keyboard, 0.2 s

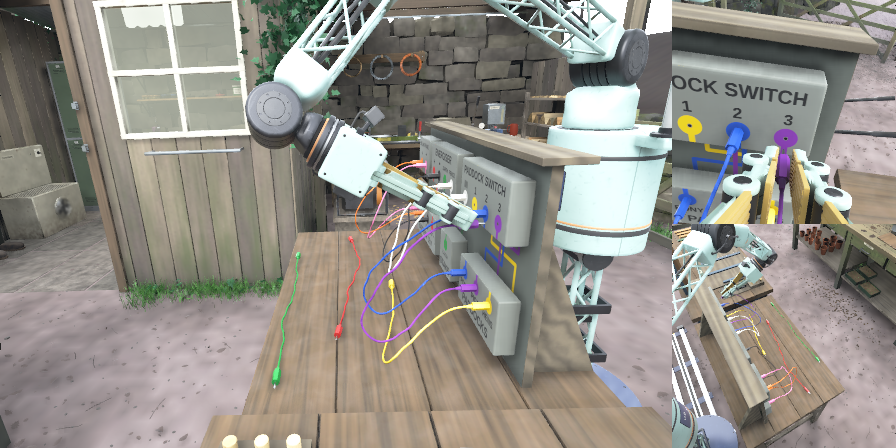R 197 194 614, 87 49 -1, -1 0 -100, 13. Camera 494, -1 32 95, 100 4 0

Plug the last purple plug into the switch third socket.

> d8 s1 x13
